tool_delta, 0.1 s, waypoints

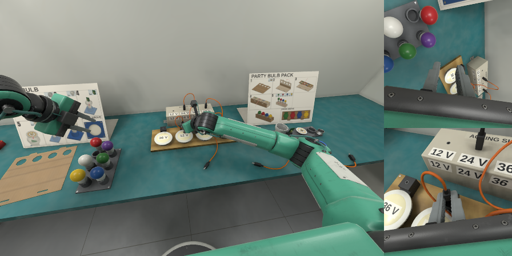R -43 484 552, -52 60 61, 77 0 64, 11. L -365 321 366, 16 84 52, 31 -55 78, 28. Base. Camera 541, 0 68 74, 100 0 0

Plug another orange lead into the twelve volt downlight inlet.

R487501509500497500489 L500501501500500500500 B500500500
